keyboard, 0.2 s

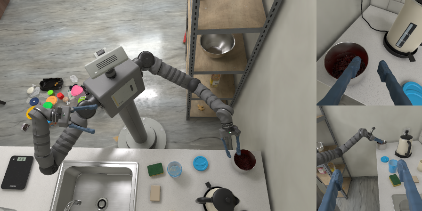R -417 996 453, 94 35 3, 5 -5 -100, 124. L 322 1312 341, 20 60 -77, -97 0 -25, 41. Camera 2364, -8 89 46, 100 9 0

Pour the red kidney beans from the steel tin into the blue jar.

L> d2 f14 s7
